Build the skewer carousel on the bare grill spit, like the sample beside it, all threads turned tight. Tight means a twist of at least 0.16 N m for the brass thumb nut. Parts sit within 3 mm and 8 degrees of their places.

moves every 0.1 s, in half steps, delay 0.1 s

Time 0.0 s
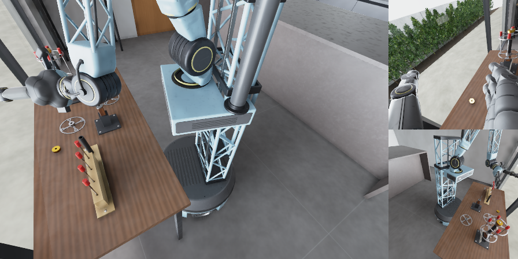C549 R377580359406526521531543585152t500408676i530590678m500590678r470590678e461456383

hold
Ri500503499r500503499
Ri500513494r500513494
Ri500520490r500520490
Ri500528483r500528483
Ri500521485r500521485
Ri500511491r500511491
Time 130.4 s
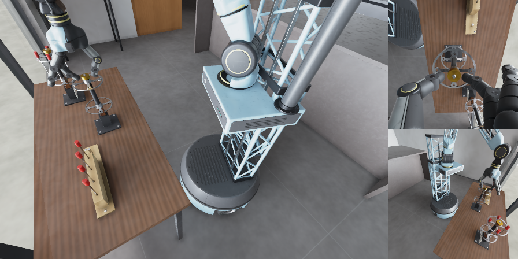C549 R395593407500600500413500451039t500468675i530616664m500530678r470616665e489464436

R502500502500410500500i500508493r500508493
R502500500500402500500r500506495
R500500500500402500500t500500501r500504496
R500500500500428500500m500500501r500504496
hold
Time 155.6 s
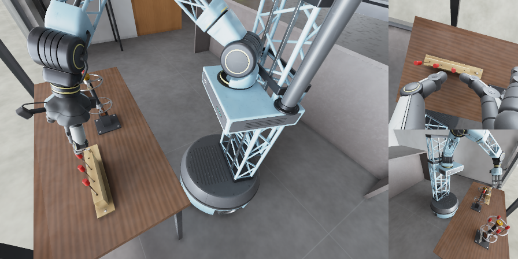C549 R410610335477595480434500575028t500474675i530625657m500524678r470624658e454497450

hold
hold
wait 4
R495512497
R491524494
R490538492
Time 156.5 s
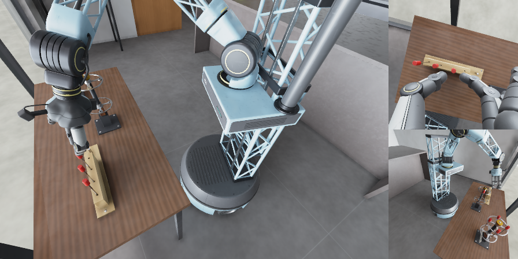C549 R410611335477595480434500575028t500474675i530625656m500524678r470624658e454497450

R493542492
R497538497
R498526500
R502512500
hold
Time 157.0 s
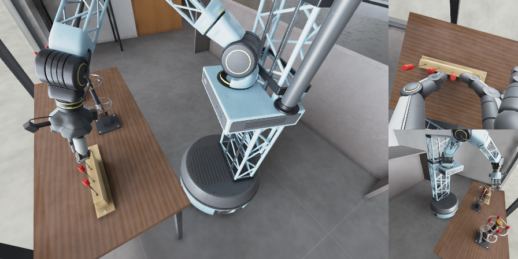C549 R408621334477595480434500575028t500474675i530625656m500524678r470624658e449502447

R500500500
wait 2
Rt500502500m500497500
Rt500504500m500495500
hold
Rt500504500m500495500
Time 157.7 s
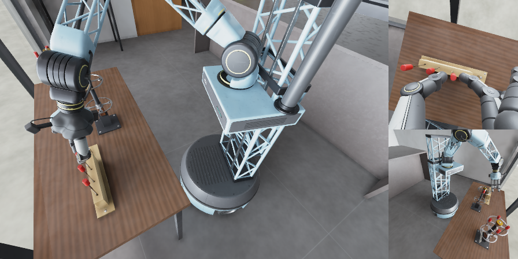C549 R408621334477595480434500575022t500476675i530625656m500521678r470624658e449502447

Rt500504500m500495500
Rm500495500
Rt500504501m500495500
Rm500495500
Rt500499500m500499500
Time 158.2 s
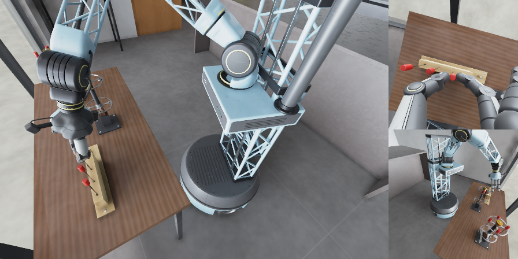C549 R408621334477595480434500575012t500480676i530625656m500515678r470624658e449502447

Rt500503498i500498502m500494497r500499500
Rt500507497i500493506m500489495r500496504
Rt500509496i500493506m500486494r500492507
R500494500i500492506m500487495r500492507
R500482500t500509497i500492506r500491506
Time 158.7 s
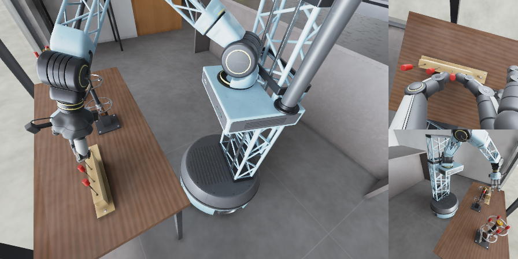C549 R408621334477595480434500575009t500481675i530619662m500513677r470618663e449502447

R500470500i500492506r500493505
R500462500i500492505r500496503
R500452500i500492505
R500440500i500492505
R500432500i500492505
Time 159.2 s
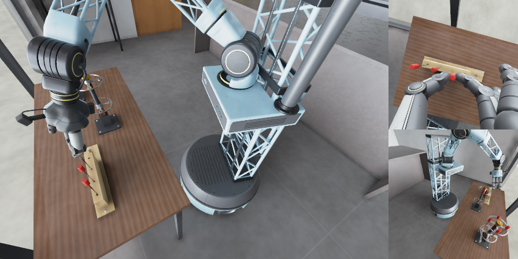C549 R409610334477595480434500575009t500482675i530606671m500513678r470608670e454497449

R498432500i500492505
R498442500
R500458500
R500476500
Ri500501499m500486494r500499500
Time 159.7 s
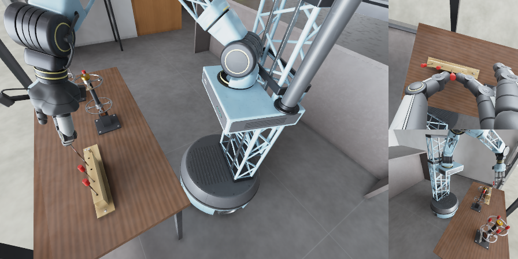C549 R409598334477595480434500575009t500482675i530598676m500514678r470608670e458493451

hold
R500500500
Ri500498501r500495502
R500498502500502500500i500497501r500494504
R499490514500508500500r500493504
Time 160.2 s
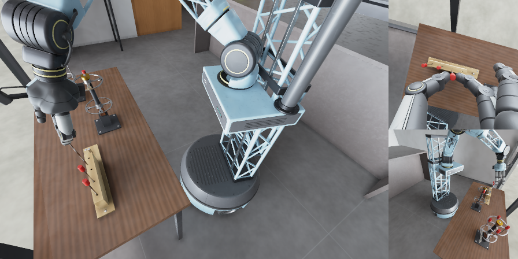C549 R409597334477595480434500575009t500482675i530598675m500513678r470604672e458493451

R498478528500514500500
R496460548500522502500i500499500r500498501
R495448562502530502500r500499500
R494440574502538500500
R493438578502540500500r500498500
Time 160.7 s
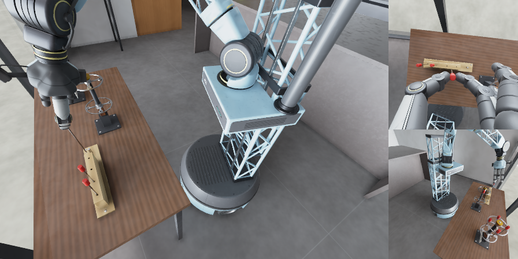C549 R407588344473595485449499586009t500482675i530595676m500513678r470599675e466486455

R491438580500540500500r500497501
R491438580502538502500
R493438580502538500500
R491438578502540500500
R491436578502540500500
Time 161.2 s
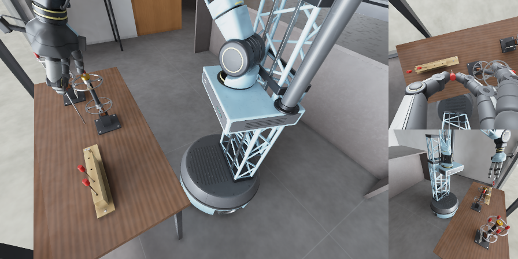C549 R405571367468595496485499599009t500482675i530595676m500513678r470596676e489472461

R491436578504540501500e571460493
R493436578504540501500e568462490
R491440580502538500500e559468490
R491454582502534500500
R491472578502530500500
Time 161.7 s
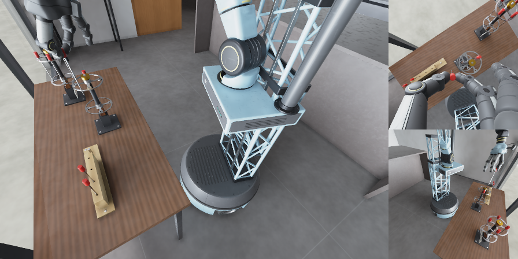C549 R403557385468594507515498599009t500482675i530595676m500513678r470596676e503465460

R493496560502520500500
R496510540
R498512520
R501506506
hold
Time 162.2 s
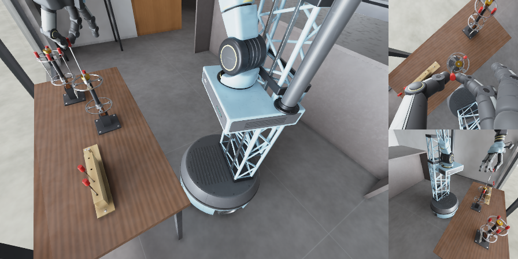C549 R402557396469594511527497596009t500482675i530595676m500513678r470596676e508463462

hold
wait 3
R500502498
R500506498
R500514498
R500518500
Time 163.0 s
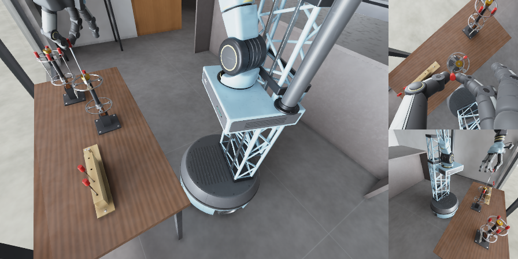C549 R402558396469594511527497596009t500482675i530595676m500513678r470596676e508463462

R500520500
R502518500
R502512500
hold
hold
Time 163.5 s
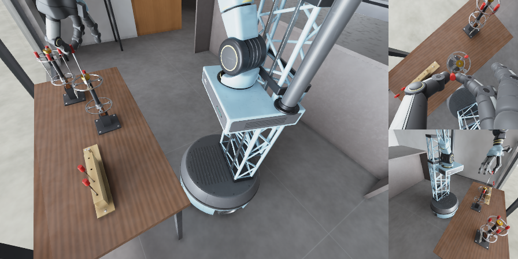C549 R402562396469594511526497596009t500482675i530595676m500513678r470596676e507464462

R500514500
R500532500
R500550500
R500558498
R500566498
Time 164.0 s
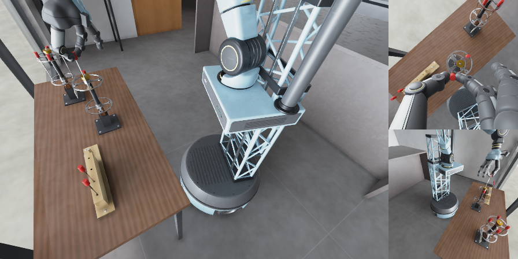C549 R402571396469594511527497596009t500482675i530595676m500513678r470596676e503465462

R500566498
R502566500
R502562500500500500500
R502550500
R500536498
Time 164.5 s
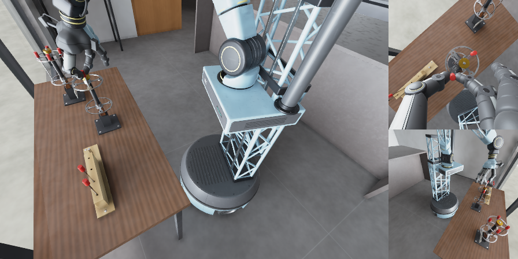C549 R402586396469594512526497596009t500482675i530595676m500513678r470596676e495468461

R500518500
R500506500
hold
hold
hold
hold
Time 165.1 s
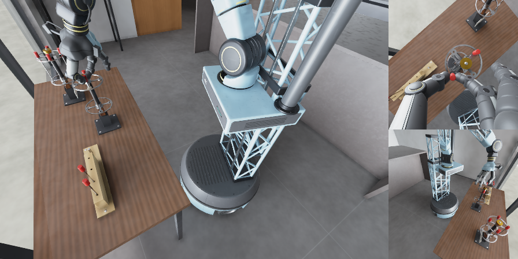C549 R402589396469594512527497596009t500482675i530595676m500513678r470596676e494469461

hold
R500500502
R500502502
R500510502
R500516500
R500520500
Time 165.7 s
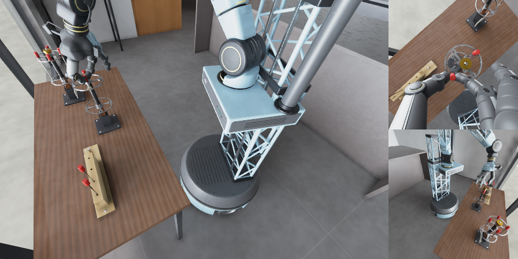C549 R402590396469594512527497596009t500482675i530595676m500513678r470596676e493470461

R500518500
R500512500
hold
hold
hold
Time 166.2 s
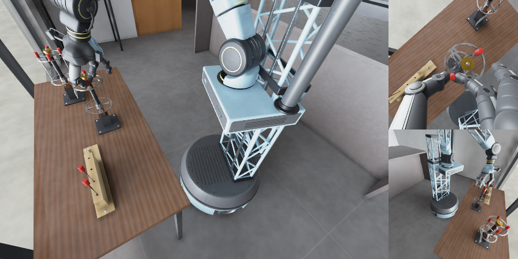C549 R402593396469594512527497596009t500482675i530595676m500513678r470596676e492470461

R500506500
R500512500m500487495r500499501
R500516500
R500516500
hold
hold
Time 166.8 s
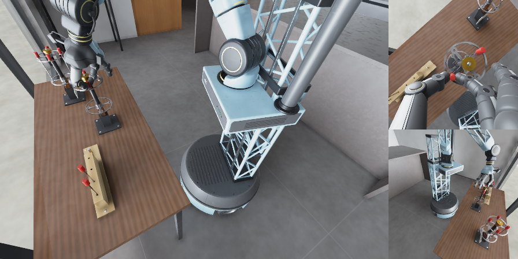C549 R402596396469594512527497596009t500482675i530595676m500514678r470595677e490471461

hold
hold
hold
Rt500504499m500493498
R500498500t500501500m500499500
Rt500499500m500501500
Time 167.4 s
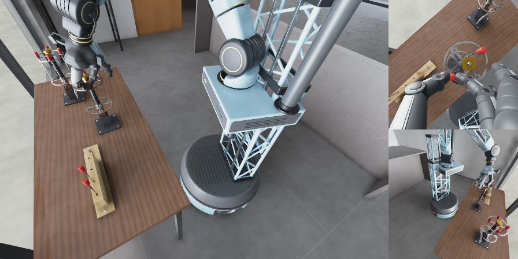C549 R402596396469594512527497596010t500481676i530595676m500514678r470595677e490471461

hold
Rt500499499m500501499
Rt500499500
Rt500495500i500502499m500505500r500502499
Rt500493500i500515492m500507500r500515491
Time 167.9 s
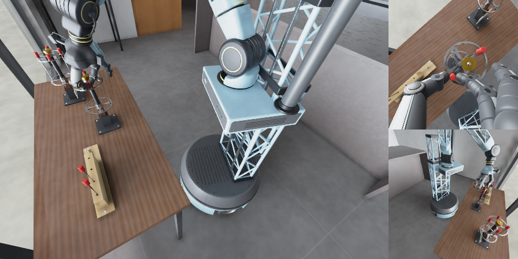C549 R402596396469594512527497596015t500479675i530595676m500517678r470595677e490471461

Rt500495500i500520489r500521487
Ri500520488r500520487
R502492500t500498500i500514490m500503500r500514490
R504474499i500510492r500510493
R508458490500496500500r500507495
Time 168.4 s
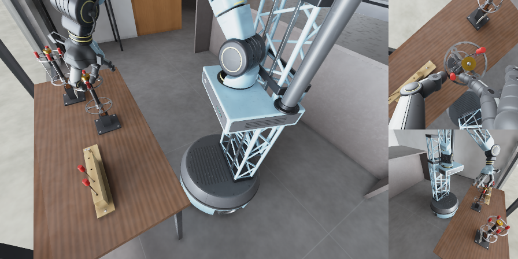C549 R402594396469594512527497596027t500473675i530620661m500524678r470620660e491470461

R513448470500488500500i500504496
R516456446500478500500r500501499
R520472418498466500500
R519492400498456498500r500502498
R519502392498454498500i500501500
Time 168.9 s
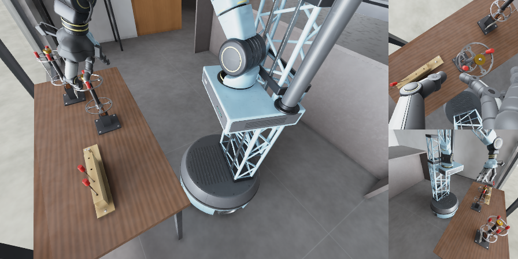C549 R407586381467594504504497600028t500473675i530624657m500524678r470622659e492470460

R521506392498454498500
R523510394498454500500
R520516396496454499500
R518520396497454497500
R520526396498454498500
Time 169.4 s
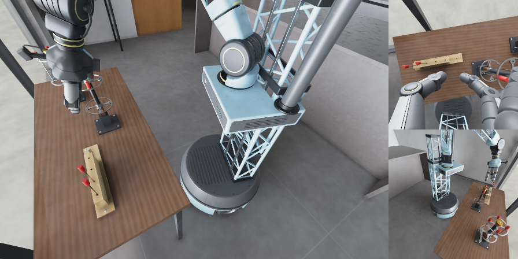C549 R412588356469595492468498595028t500473675i530625657m500524678r470622659e480476458

R520532398498456498500
R519538400498458500500
R519546404496458499500
R514558417498464500500
R507570438498474500500
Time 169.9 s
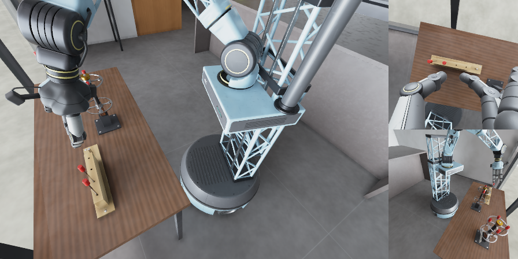C549 R417597330476595481435499576028t500473675i530625657m500524678r470622659e461488449

R502570462498486500500
R500554482498494500500
R499530496
R500512500
hold
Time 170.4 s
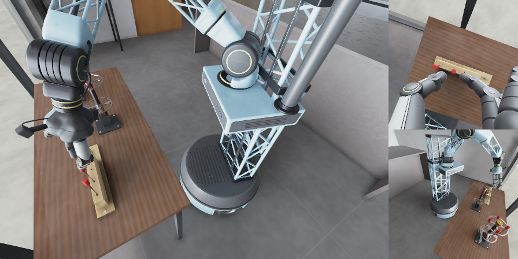C549 R417611323479595478428500569028t500473675i530625657m500524678r470622659e451498442

hold
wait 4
R497512497
R493524494
R491538492
R493540492
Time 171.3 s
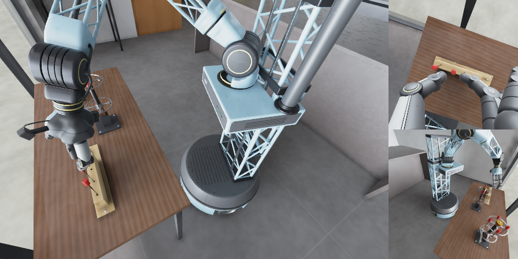C549 R416613323479595478428500570028t500473675i530625657m500524678r470622659e450499441

R497536495
R498526500
hold
hold
hold
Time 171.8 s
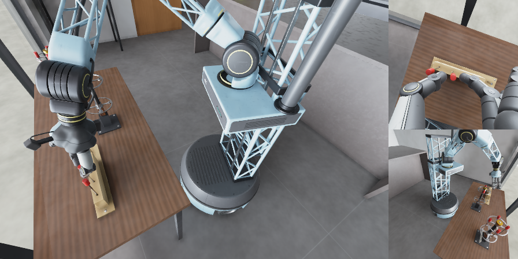C549 R415621322479595478428500570028t500473675i530625657m500524678r470622659e447503438

Rt500502500m500497500r500502498
Rt500504500m500496500
Rm500496500
Rt500504500m500496500
Rt500504500m500496500
Rm500496500
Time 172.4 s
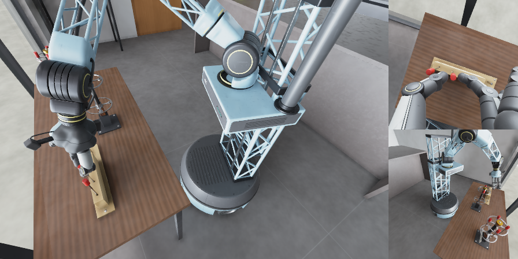C549 R415620322479595478428500570019t500477675i530625657m500520678r470622660e447502438

Rt500504500m500496500
Rm500496500
Rt500504500m500496500
Rt500499500m500499499
Rt500503499i500498501m500494498r500502498
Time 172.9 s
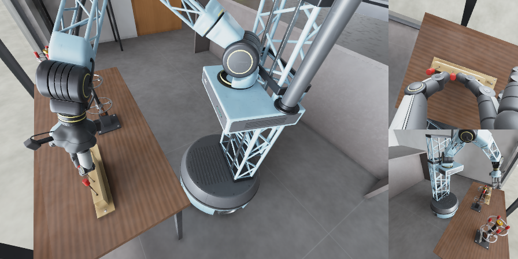C549 R415620322479595478428500570011t500481676i530625657m500516678r470622660e447502438

Rt500506497i500494505m500489495r500498502
Rt500509497i500493506m500486495r500494505
Ri500492506m500488495r500492506
R500494500i500492506m500487495r500491506
R500484500i500492506r500493505
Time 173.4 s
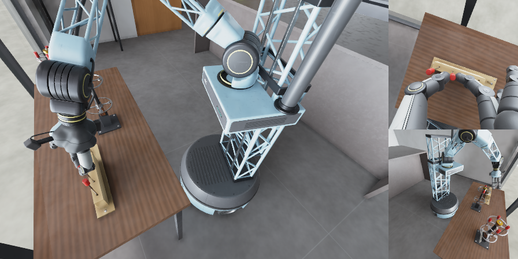C549 R415620322479595478428500570009t500482675i530616664m500514677r470614666e447502438

R500472500t500508497i500492505r500492505
R500464500i500492505r500492505
R500452500i500492505
R500440500i500492505r500495503
R500432500i500492504r500496502
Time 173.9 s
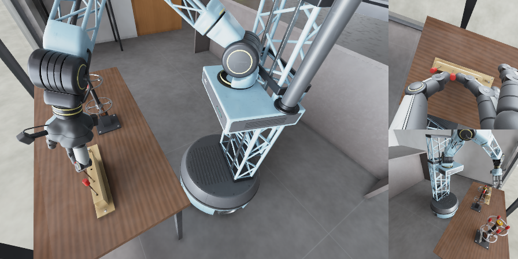C549 R415612322479595478428500570009t500482675i530604672m500514677r470604672e450498441

R500432500
R498442500
R498458500i500497501r500497501
R500476500
R500490500i500498501r500497501
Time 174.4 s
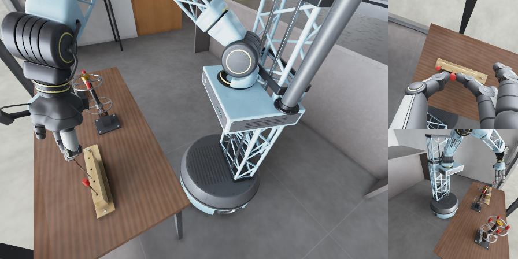C549 R415597322479595478428500570009t500482675i530596676m500514677r470598675e455494443

Rr500497501
R500500500
hold
R499498504
R501490516500502500500
R502478531500506500500
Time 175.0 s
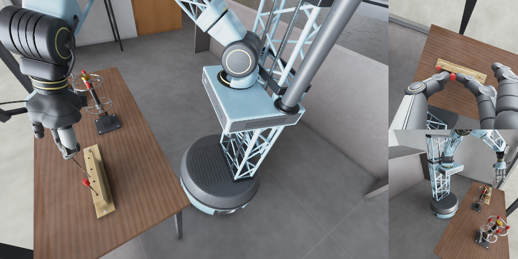C549 R415597322479595478428500570009t500482675i530595676m500514677r470595676e455493444

R501462553500508500500
R497450569500510500500
R498442584500514500500
R500440588500516502500
R499438590500514502500
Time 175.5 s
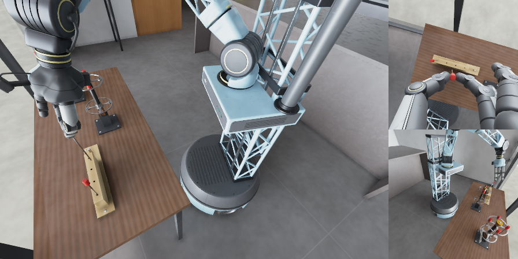C549 R415585338476595480435500576009t500482675i530595676m500514677r470595676e468486459

R496440593502514500500
R494442595502514500500
R494444593500514500500
R494444595500514500500e569490560
R492446596500512500500e567492557
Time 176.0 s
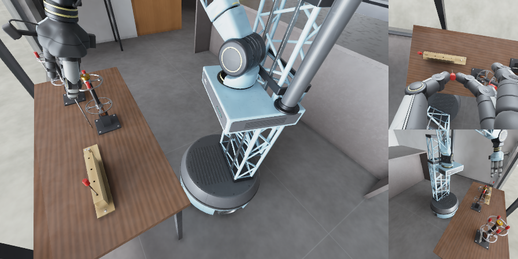C549 R414572359473595482444499583009t500482675i530595676m500514677r470595676e482482473

R492448596502512500500
R490450596502512500500
R487454599502512500500
R483456599500510500500
R480462602500510500500e547516549
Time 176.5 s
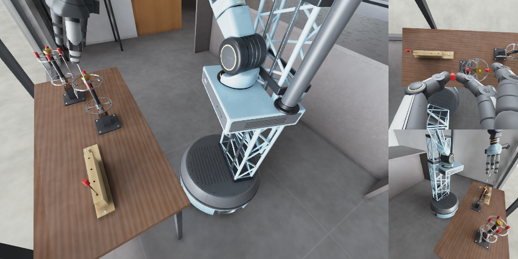C549 R412559384470594486453498588009t500482675i530595676m500514677r470595676e499481488

R478472602502508498500e542516542
R480488592502506500500e535518538
R481506580e525522536
R487518559
R494520536
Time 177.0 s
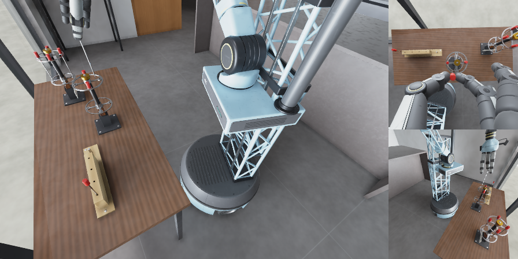C549 R406554410469594487458499591009t500482675i530595676m500514677r470595676e509488501

R499514514
hold
R500500500
hold
hold
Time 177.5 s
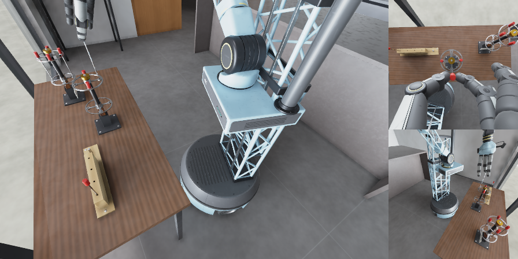C549 R406557413469594488458498591009t500482675i530595676m500514677r470595676e510489502

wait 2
R502500498
R504502499
R504504501
R502508500
R500510500
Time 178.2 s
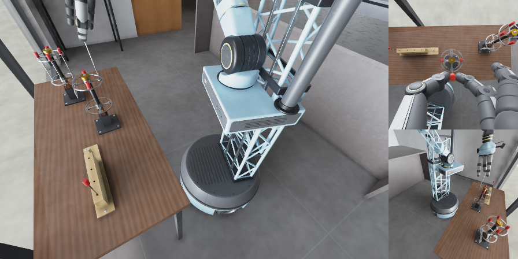C549 R407557413469594488458498591009t500482675i530595676m500514677r470595676e510489502

R500512498
R500514500
R502516500
hold
R500504500
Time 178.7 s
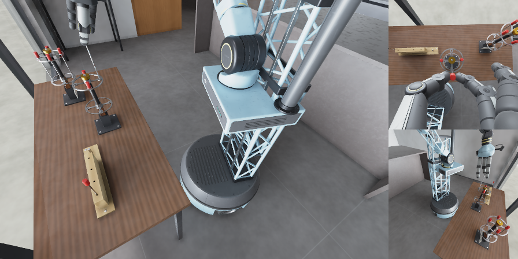C549 R407561413469594488458498591009t500482675i530595676m500514677r470595676e509490503

R500500500
hold
hold
R500514500
R500532500
R500550500
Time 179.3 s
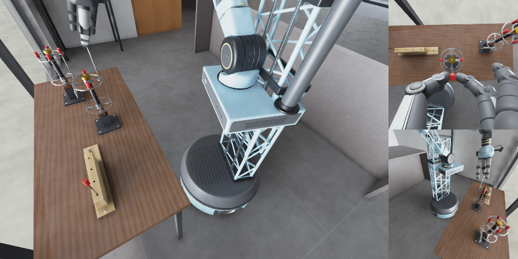C549 R407563413469594488458498591009t500482675i530595676m500514677r470595676e509490503

R500558500
R500566500t500509497m500488496e485508501
R500566498500500498500e484506499
R500566498
R500562498
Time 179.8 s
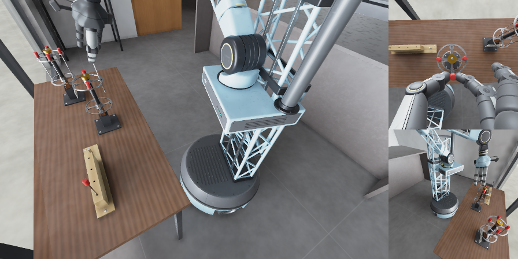C549 R407580412470595488458498591009t500482675i530595676m500514678r470595676e504493504

R502550500
R502534498
R500518500
hold
hold
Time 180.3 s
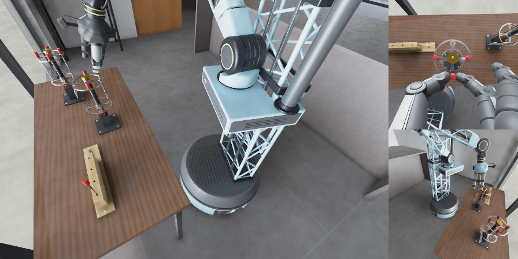C549 R406588413470595488458498591009t500483675i530595676m500515678r470595676e502495504

hold
Rt500507497m500486494
hold
hold
R501500496509500504500
R502502492515500507500
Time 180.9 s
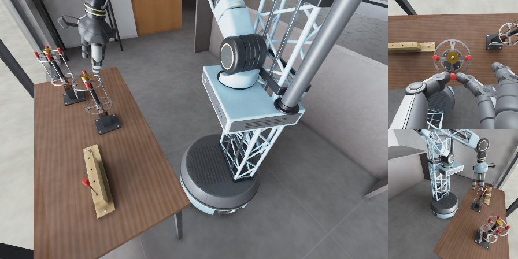C549 R407588413470595488458498591009t500482675i530595676m500514678r470595676e502493503

R502506490513500505500
R501508496
R500510502
R502510500
R502514500
